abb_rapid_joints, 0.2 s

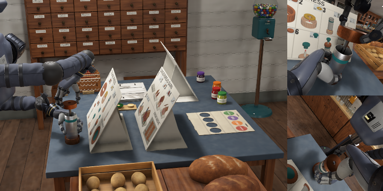R joints 89 -15 -94 68 117 -112 -131, 369 108 1017, 0 0 -100, -78 -62 0, 59, tips 15 8 124, 24 82 125, 6 82 125, -10 43 56, -22 42 51. L joints -38 0 -3 131 30 -32 27, 371 108 879, 41 -71 -57, -90 -42 -11, 47, tips 15 -15 124, 21 -77 125, 4 -77 125, -13 -74 121, -27 -88 110. Torso joints 742. Camera 958 -1598 1731, -13 92 -36, 99 14 -1
T_ROB_R: MoveAbsJ [88.7,-15.1,-94.2,67.7,117.4,-111.9,-131.5], vmax, fine, tool0;
T_ROB_R: g_MoveTo 58.8;
T_ROB_R: Set_thumb [15.0,8.2,124.5];
T_ROB_R: Set_index [24.0,81.9,125.4];
T_ROB_R: Set_middle [6.4,82.2,125.1];
T_ROB_R: Set_ring [-9.8,42.6,56.1];
T_ROB_R: Set_little [-21.9,41.9,51.0];
T_ROB_L: MoveAbsJ [-37.5,-0.3,-2.9,131.0,30.2,-31.9,26.6], vmax, fine, tool0;
T_ROB_L: g_MoveTo 47.1;
T_ROB_L: Set_thumb [14.7,-15.2,124.2];
T_ROB_L: Set_index [20.9,-77.1,125.1];
T_ROB_L: Set_middle [4.1,-77.5,125.2];
T_ROB_L: Set_ring [-12.9,-74.0,121.4];
T_ROB_L: Set_little [-27.3,-88.2,109.5];
Set_torso [741.8];

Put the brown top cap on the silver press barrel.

T_ROB_R: MoveAbsJ [86.1,-15.3,-95.7,67.1,115.0,-110.4,-132.5], vmax, fine, tool0;
T_ROB_R: g_MoveTo 44.3;
T_ROB_R: Set_thumb [16.0,28.2,122.5];
T_ROB_R: Set_index [23.0,71.9,124.4];
T_ROB_R: Set_middle [6.4,72.2,123.1];
T_ROB_R: Set_ring [-9.9,43.0,56.1];
T_ROB_R: Set_little [-21.5,41.9,50.9];
T_ROB_L: MoveAbsJ [-37.6,-0.3,-3.0,131.0,30.2,-31.7,26.5], vmax, fine, tool0;
T_ROB_L: g_MoveTo 32.2;
T_ROB_L: Set_thumb [15.2,-37.2,120.1];
T_ROB_L: Set_index [20.1,-64.7,123.2];
T_ROB_L: Set_middle [4.0,-70.1,123.3];
T_ROB_L: Set_ring [-12.5,-71.3,120.6];
T_ROB_L: Set_little [-27.3,-89.3,109.5];
